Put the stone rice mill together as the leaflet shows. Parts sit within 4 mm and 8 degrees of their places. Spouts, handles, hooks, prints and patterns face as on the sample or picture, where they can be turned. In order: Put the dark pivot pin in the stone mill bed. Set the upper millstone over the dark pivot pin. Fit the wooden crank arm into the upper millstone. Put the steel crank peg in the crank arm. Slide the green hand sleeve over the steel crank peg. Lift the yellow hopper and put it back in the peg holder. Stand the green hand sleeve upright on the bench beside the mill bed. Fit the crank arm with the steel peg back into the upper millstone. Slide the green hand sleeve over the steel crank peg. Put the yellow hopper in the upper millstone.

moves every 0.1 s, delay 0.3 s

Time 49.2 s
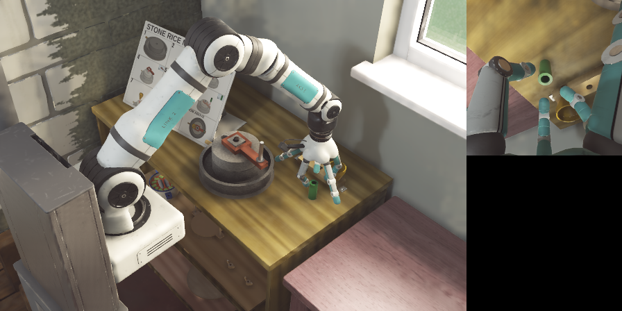C541 R553781546500600500576500565052t500466647i613463629m520528647r480527646l387463629e485653507

hold
R499499500
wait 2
R499499499
hold
R499500499t500502500m499498500r501499500
R499503499t500505500m497495500r503496500
R499508500t500508500m495493500r505493500
R499513500t500510500m494491500r506492500
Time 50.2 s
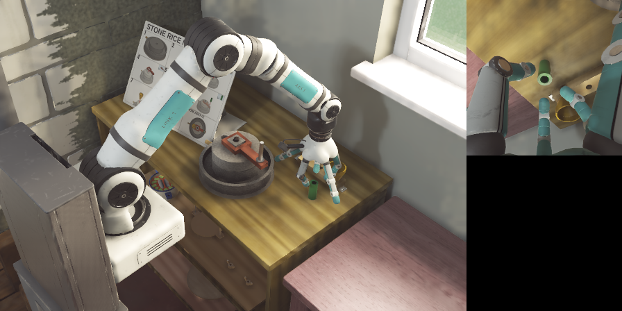C541 R553781546500600500576500565052t500466647i613463629m520528647r480527646l387463629e485653507

R499515499t500511500m493491500r507491500
R500511499t500511500m493491500r507490500
R500507499t500504498i499500501m497496498r503496498
R500503499t500501500m499498500r501499500
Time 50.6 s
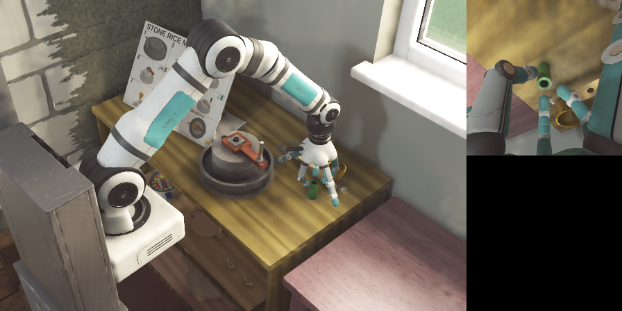C541 R553786546500600499576500565034t500476647i613463629m515520647r485520647l387463629e487656508

R499499499t500506497m497495497r503496497
R499491499t500513494i497501503m494491495r506491495l503501503
R499481500t500518490i494502505m490487492r509486492l506502506
R498468502t500515492i493502506m492489493r507488493l507503506
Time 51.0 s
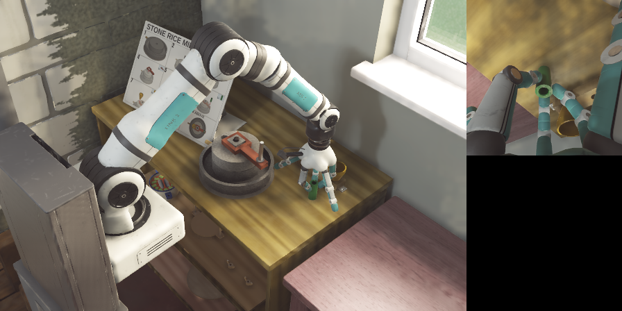C541 R553789546500600499576500565022t500481647i613463629m511515647r489516647l387463629e488657508

R497459505t500512494i494502505m495492496r506490495l507503506
R494454511i494502505m495493496l506502505
R490455518t500513493i494502505m495492495r506490494l506502505
R485460526t500512493i494502504m495492495
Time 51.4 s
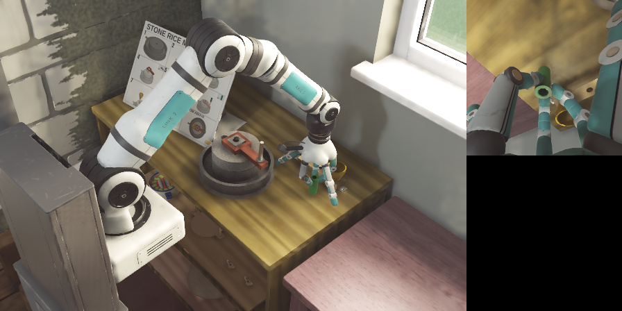C541 R552778547500600500576500565018t500483646i607465635m509513646r490515646l394465635e483651506

R482466531i497501502
R477471533i498501501r505490494
R473473531i497501502
R467473519
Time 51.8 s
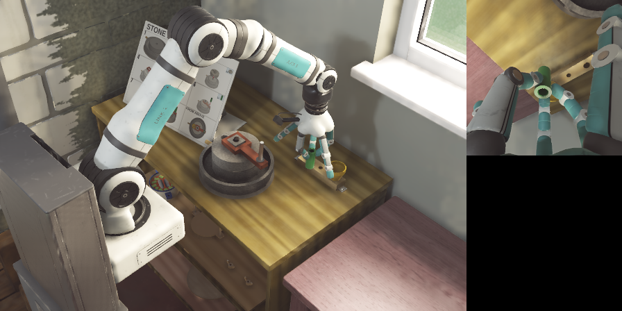C541 R548762555500600500576500565018t500483646i600467640m510513646r490515646l399467639e476646506

R462472503i497501502
R462473487
R464475476t500513493i499500500m494492495r506488494
R467478471t500515492m493490494r507487493
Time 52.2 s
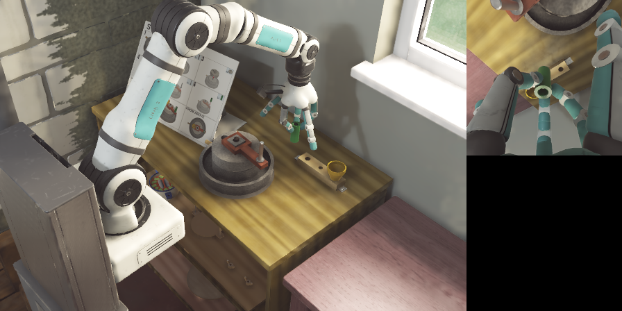C541 R535748568500600499576500565018t500483646i597469642m510513646r489515646l400468640e464639506

R470482472t500517490i499500500m492489493r508486492
R479494479i497501501m493489493
R488504488500500501500i496501502
R495506495t500514492i496501502m494491495r506487493
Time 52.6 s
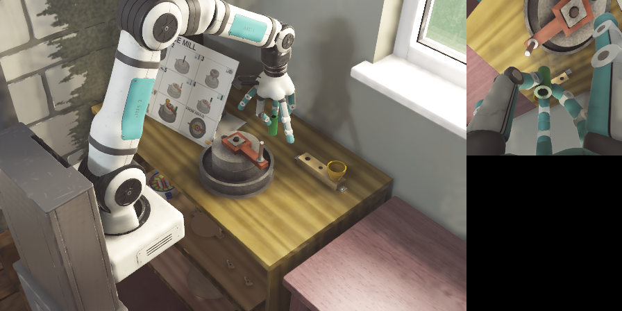C541 R519738558501600500576500565018t500483646i595469643m509513646r489515646l400468640e450630494

Rt500512494i496501502m496493496r505489494
hold
hold
R500499498
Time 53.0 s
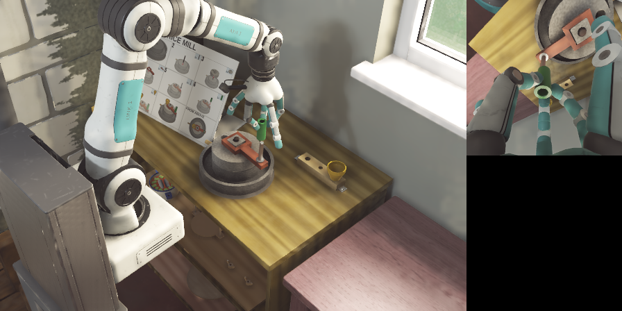C541 R514739554500600500576500565018t500483646i591470644m509513646r489515646l400468640e448629492

hold
R500499497
hold
hold
hold
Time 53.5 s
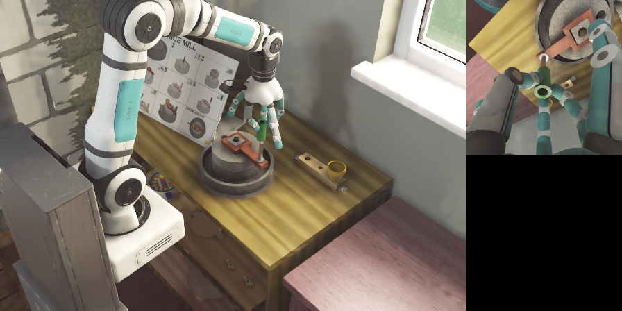C541 R514739554500600500576500565018t500483647i589471645m509513646r489515646l400468640e448629492

R502502499499500500500
R503505498497500500500
R502506498
R500506499
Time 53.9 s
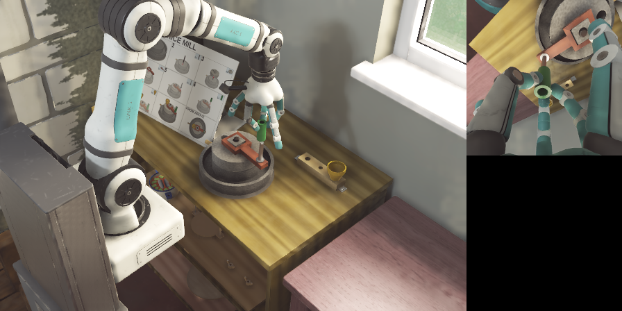C541 R514739554500600499576501565018t500483647i589471645m509513646r489515646l400468640e449630492

R499505499
R499505498
R500506499
R500508499
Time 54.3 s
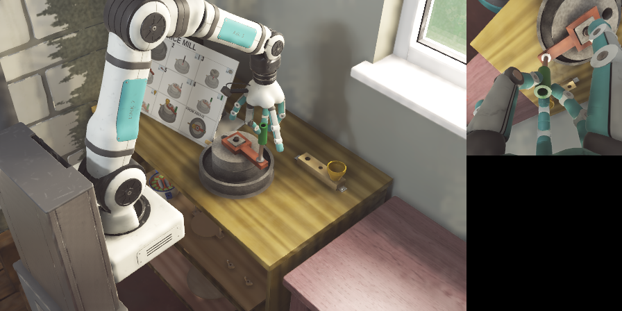C541 R515742554500600497576502565018t500483647i589471645m509513646r489515646l400468640e450630494

R500511499
R499514499
R499515500499500499500t499513493m497493496r504488494
R499516500498500498500
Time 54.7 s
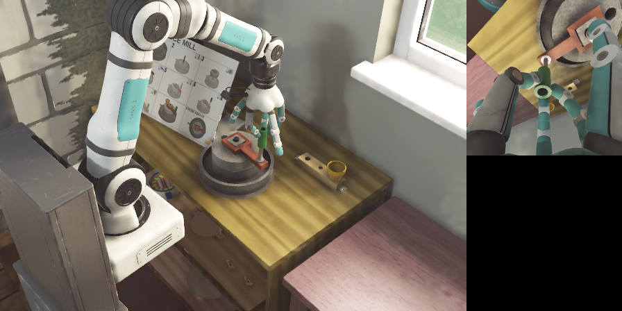C541 R515746554500600497576502565018t500483647i589471645m509513646r489515646l400468640e452631495

R499516500498500498500
R499515499498500498500
R499511499
R499507499499500499500
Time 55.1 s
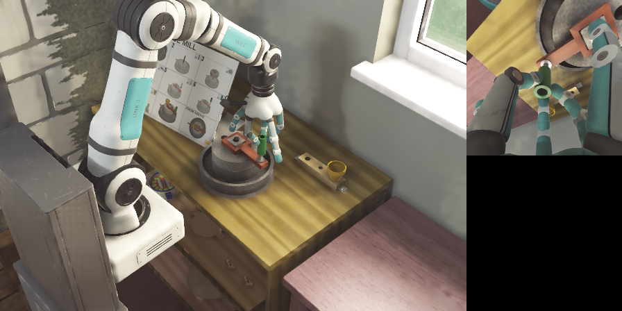C541 R515754554502600494576502565018t500483647i589471645m509513646r488514647l400468640e454633499

R500503499499500499500
Rt499513492m497494497
R500499499
hold
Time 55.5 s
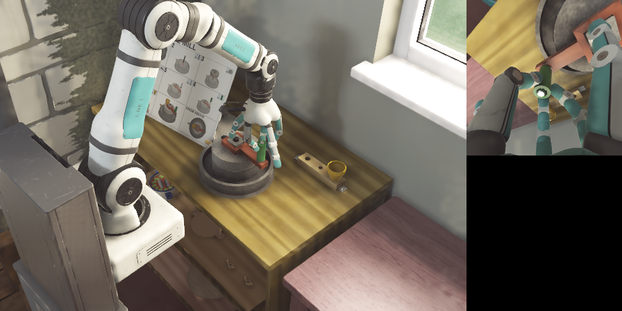C541 R514758554503600492576502564018t500483647i589471645m509513646r488514647l400468640e455634501

Rt499510495m498496498r504491495
R500499499500499500500t500503499m499498500r502497499
Rt500499500m501500500r500501500
R500499499500498500500
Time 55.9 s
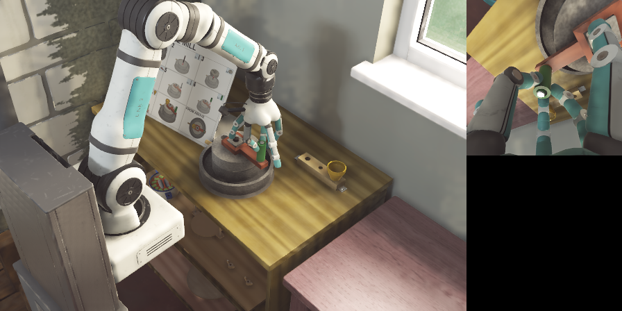C541 R514758554503600492576502564018t500483646i589471645m509513646r488514647l400468640e455634501

Rt500500499m501501499r499500499
R500498498500498500500t500500499r499500500
R500497498t500497500m502503500r498502500
R500489498t500493500i508498496m504506501r496506500l496499497
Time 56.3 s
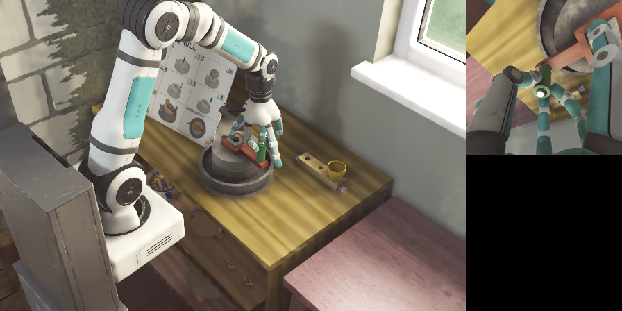C541 R514757554503600492575502566021t500481647i589471645m510514646r488516647l400468640e455634501

R502480499501499500500t500490500i513496492m506509500r495508499l494498495
R511476500501498501500t500489500i515495491m507510501r494509500l491497492
R523479501502497502500t500489500i514495490m508510500r494510500l492497493
R537495502504494504500t500489500i511496492m508510500r494510500l492497494
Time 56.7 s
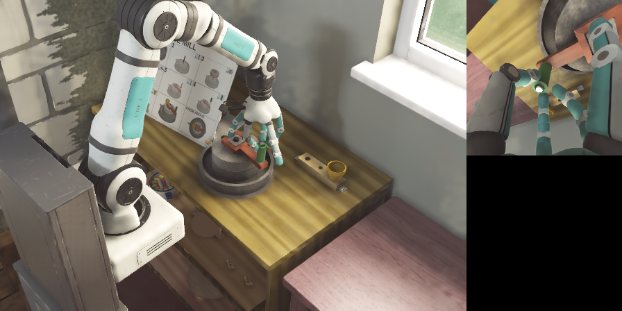C541 R515753554504600493574502568033t500474646i595469642m513519646r484520646l398467638e454632499

R546511503505491505500t500489500i508498493m508510500r493510500
R550519503506490505500t500489500m507510500r493510500
R549519503506491504500t500489500m507510500r493510500l499500499
R549518503506491504500t500491500m506508500r494508500
